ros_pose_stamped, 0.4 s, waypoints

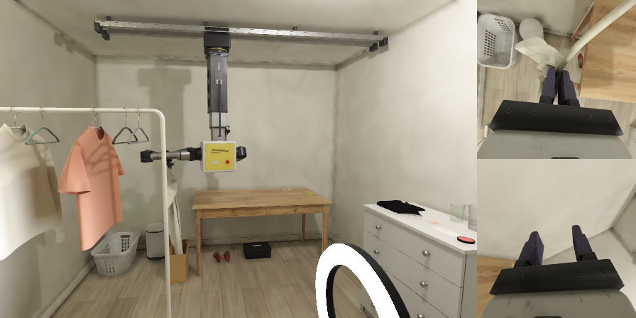R 493 -230 1548, 79 -57 21, -32 -9 94, 51. L 415 409 1158, 60 -11 -79, -18 -98 -1, 10. Base. Camera -2173 494 1498, 95 -30 -10, -30 -95 0
right_pose: {position: {x: 0.4933, y: -0.2302, z: 1.5478}, orientation: {x: 0.591, y: 0.211, z: 0.441, w: 0.642}}
right_gripper: {position: 0.0514}
left_pose: {position: {x: 0.4151, y: 0.4091, z: 1.1576}, orientation: {x: 0.942, y: -0.089, z: 0.324, w: 0.028}}
left_gripper: {position: 0.0097}
base: {forward: 0.0000, left: 0.0000, turn_left: 0.000}

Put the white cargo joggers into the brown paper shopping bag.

right_pose: {position: {x: 0.4935, y: -0.2301, z: 1.5480}, orientation: {x: 0.591, y: 0.211, z: 0.441, w: 0.642}}
left_pose: {position: {x: 0.4059, y: 0.3692, z: 1.0015}, orientation: {x: 0.953, y: -0.089, z: 0.289, w: 0.027}}
left_gripper: {position: 0.0063}
